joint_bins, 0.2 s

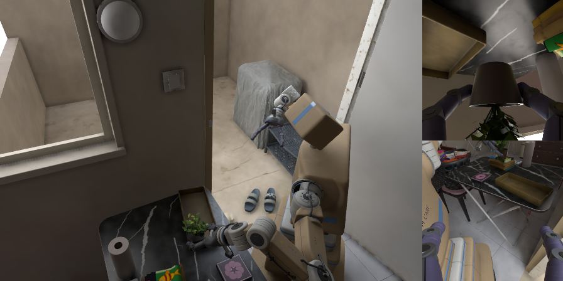R joints 90 52 -28 144 -62 25 -145, 288 -79 887, 6 88 -47, 99 -13 -10, 126, tips 0 -74 146, 0 74 147. L joints 102 106 -57 120 -69 14 8, 402 501 823, 73 -19 -65, 25 97 1, 55, tips 0 40 146, 0 -32 146. Torso joints 193. Camera 122 1077 1742, 29 -74 -60, -93 -38 1

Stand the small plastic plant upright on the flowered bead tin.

128 128 128 128 128 128 128 255 128 128 128 128 128 128 138 163 115 142 135 154 107 82 128 128 128 128 128 128 128
